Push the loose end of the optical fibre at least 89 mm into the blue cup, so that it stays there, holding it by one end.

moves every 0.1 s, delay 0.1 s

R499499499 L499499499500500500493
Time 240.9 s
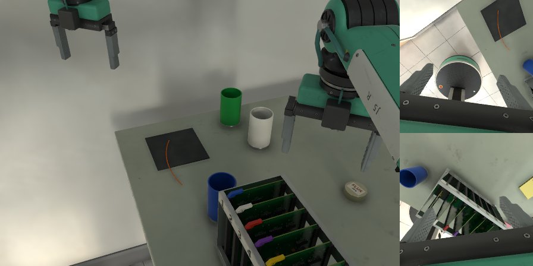C538 R548603359501600500593499463110e551568269 L440595429500600500593500464110e350561424

L503503501500499500500
L510508505500498500492
L518516509500497500500
R499499500 L524523512500497500493
L528530514500496499500
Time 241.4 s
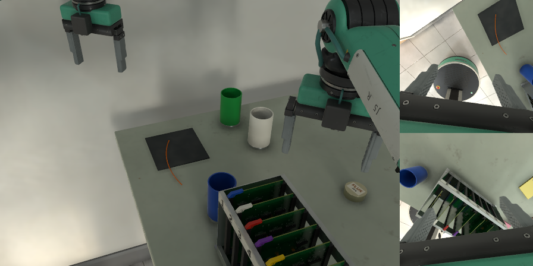C538 R548603359501600500593500463110e551568269 L446600432499600500594501467088e354563424

L529535515501496499492
L529539515501496500500
L528540514500496500493
L526542512500496499500
L524543512501496499492
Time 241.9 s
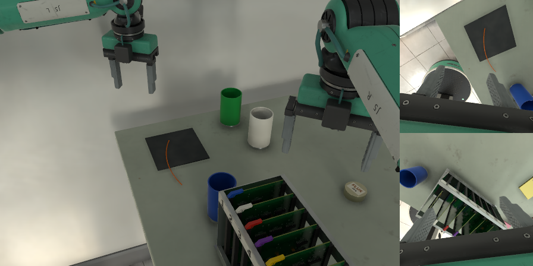C538 R548603359501600500593500463110e551568269 L462620439499600499597501474073e369573422

L522545511501496499500
L520545510501496499493
L518547509501496499500
L515548508501496499492
L512546506500496499500
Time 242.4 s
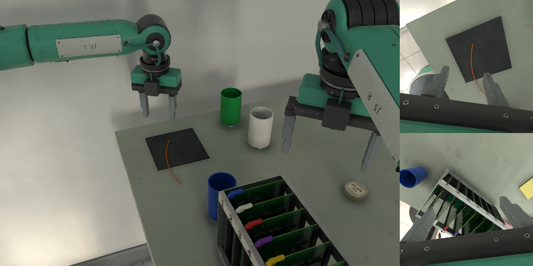C538 R548603359501600500593500463110e551568269 L473644445500600500598500481050e383585417

L508543504500496500500
L504537502501497500500
L501529501
L500518500
hold
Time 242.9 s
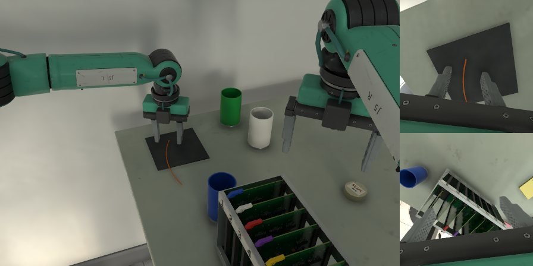C538 R548603359501600500593500463110e551568269 L477664447499600500599501486050e390597412

hold
hold
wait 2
L498499499
L497498499
hold
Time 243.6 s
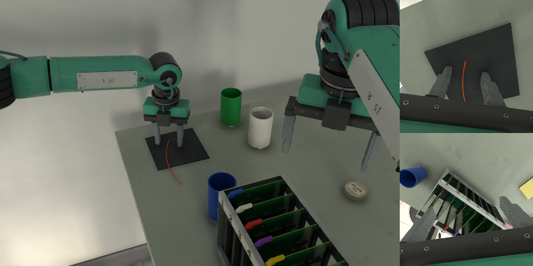C538 R548603359501600500593500463110e551568269 L477665447500600500599500486050e391598412

hold
L498498499
hold
L498499499500500500488
L498501500
L497502502500500499481
L497502503
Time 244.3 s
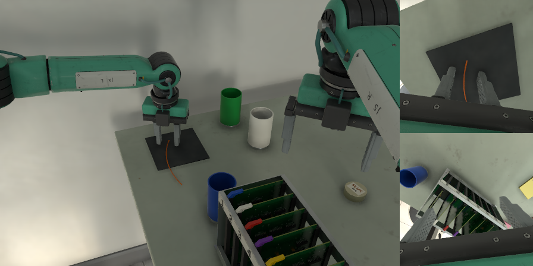C538 R548603359501600500593500463110e551568269 L476665447500600500599500486038e390598413

L497502503
L498503502
L498504502
L499504502
L498499499
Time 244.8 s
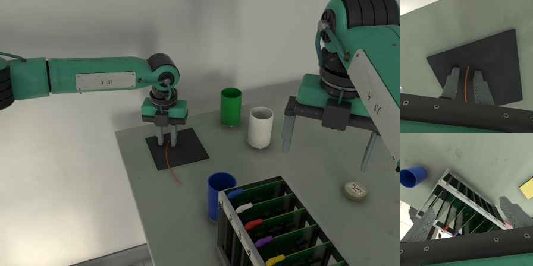C538 R548603359501600500593500463110e551568269 L475667449500600500599500486025e390599412

hold
L499499500
L499499500
hold
hold
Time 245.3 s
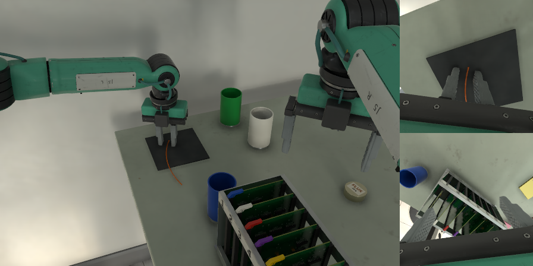C538 R548603359501600500593500463110e551568269 L475667449500600500599500486025e390599412

L499499499500500500475
hold
hold
hold
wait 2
L498491499
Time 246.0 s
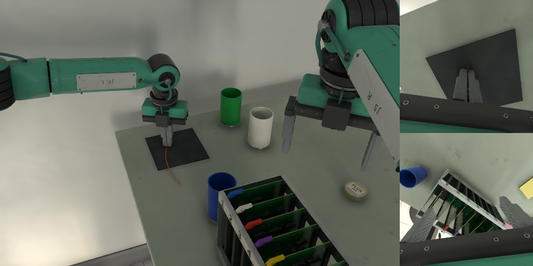C538 R548603359501600500593500463110e551568269 L476667449500600500599500486001e390599412

L499483499
L500473498
L501466496
L502456495
L504452493502501500500
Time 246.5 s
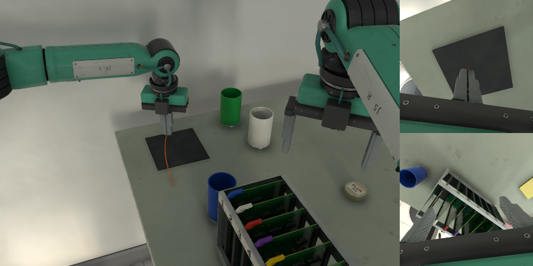C538 R548603359501600500593500463110e551568269 L476655448500600500599500486001e389594413

L508449489505504499500
L512452486507508498500
L515454482509510498500
L517457479511512497500
L519462477511513496500
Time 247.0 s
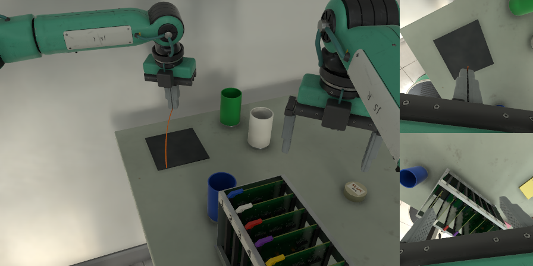C538 R548603359501600500593500463110e551568269 L483630441503599512597500474001e390579413

L520468477511513496500
L521472477511513495500
L522475475510513495500
L523477474510514494500
L524479473510514494500
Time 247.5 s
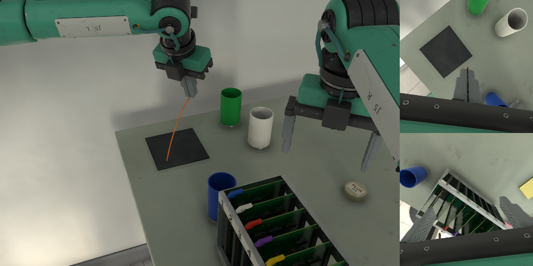C538 R548603359501600500593500463110e551568269 L495615429516594529588500452001e392569410

L525482472510514493500
L526483471509514492500
L529484468508514492500
L530485467508513492500
L530487467507512493500
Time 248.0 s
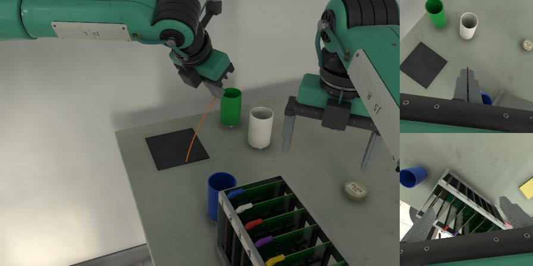C538 R548603359501600500593500463110e551568269 L510606414536585537572499431000e396563406

L527488469506510494500
L523490473504508495500
L518492479502506496500
L512495485501504498500
L507497490
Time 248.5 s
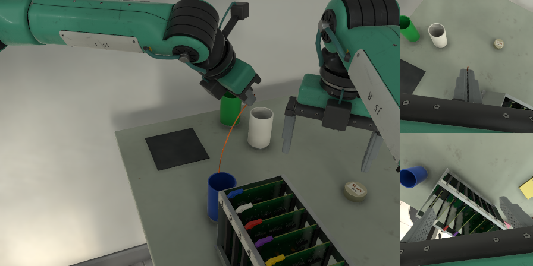C538 R548603359501600500593500463110e551568269 L523602401549579537561500421000e404562399

L502498495500501499500
hold
hold
hold
hold
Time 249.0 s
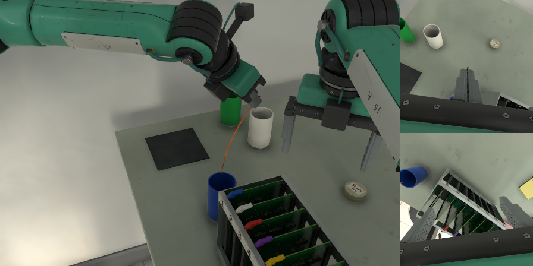C538 R548603359501600500593500463110e551568269 L524601399550578537560499420000e405562398

hold
hold
hold
hold
hold
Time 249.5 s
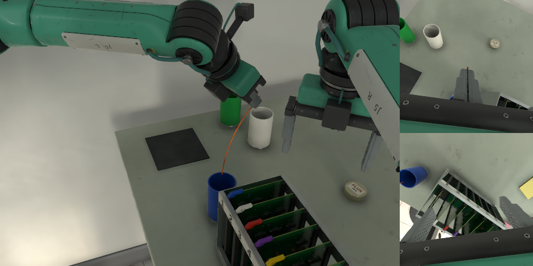C538 R548603359501600500593500463110e551568269 L524601399550578537560499420000e405562398

hold
hold
hold
hold
hold
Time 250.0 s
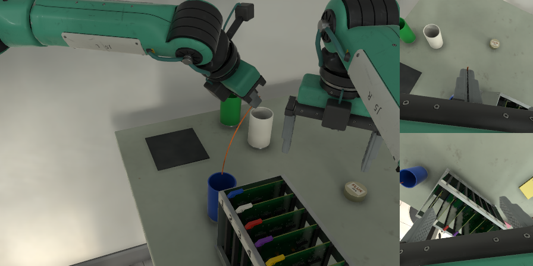C538 R548603359501600500593500463110e551568269 L524601399550578537560499420000e405562398

L500504501
L501511502500500501500
L501520501
L500525500499500501500
L498529498499500501500
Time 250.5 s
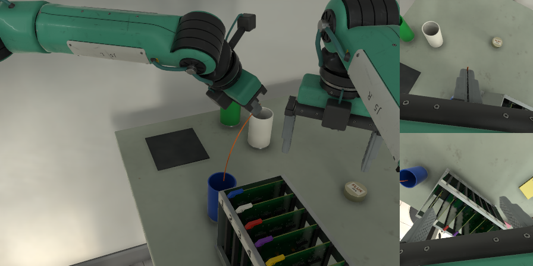C538 R548603359501600500593500463110e551568269 L525608400549579537560500420000e406564397

L496532498499500501500
L494534496
L494533497
L495528497
L495524497499500501500e503518501
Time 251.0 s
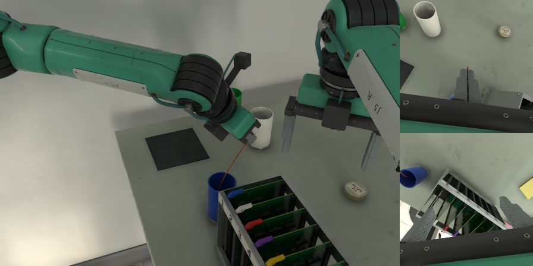C538 R548603359501600500593500463110e551568269 L523625399548580536560500420000e406572399

L496517497
L497512498500500500500
L498505499
hold
hold
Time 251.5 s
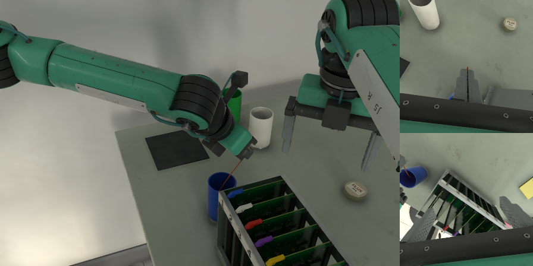C538 R548603359501600500593500463110e551568269 L523632398548580535560500420000e406577400

L498498499500500500530
hold
hold
hold
L498498500
L498490499
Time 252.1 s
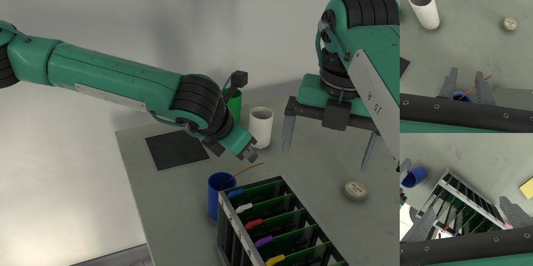C538 R548603359501600500593500463110e551568269 L523632398548580535560500420030e406577400

L496481498
L491469494
L487462491
L486458490
L487461491
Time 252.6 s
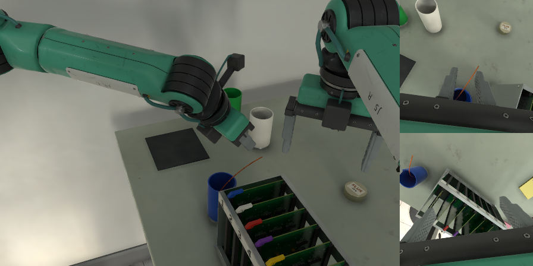C538 R548603359501600500593500463110e551568269 L520621396548580535560500420030e404570401

L491469494
L494479496
L496490497
hold
hold
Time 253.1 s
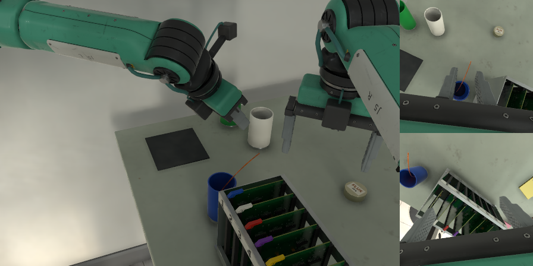C538 R548603359501600500593500463110e551568269 L516607393548580535560500420030e401562402

L499498500
hold
hold
hold
hold
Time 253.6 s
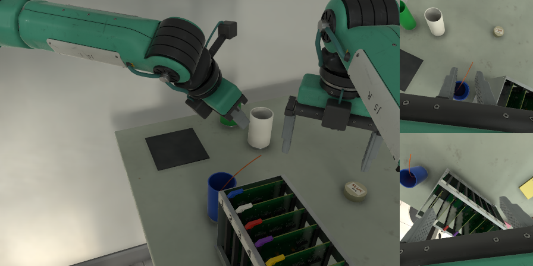C538 R548603359501600500593500463110e551568269 L516607393548580535560500420030e401562402

hold
hold
hold
hold
hold
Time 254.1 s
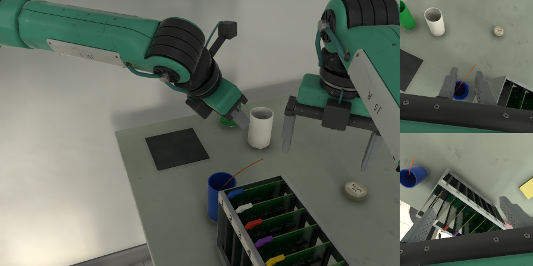C538 R548603359501600500593500463110e551568269 L516607393548580535560500420030e401562402

hold
hold
hold
hold
hold
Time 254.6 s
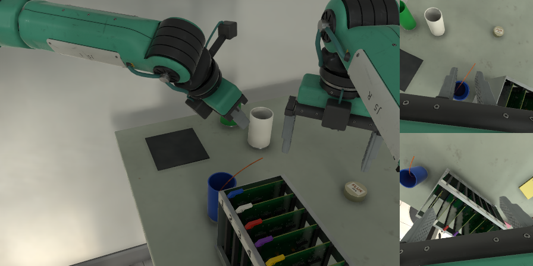C538 R548603359501600500593500463110e551568269 L516607393548580535560500420030e401562402

hold
hold
hold
hold
hold
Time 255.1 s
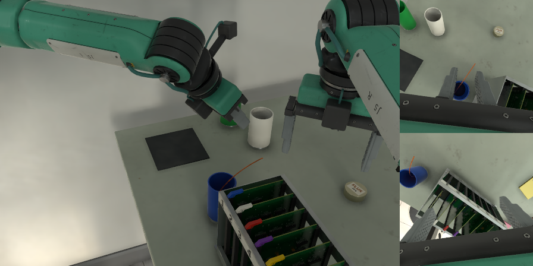C538 R548603359501600500593500463110e551568269 L516607393548580535560500420030e401562402

done
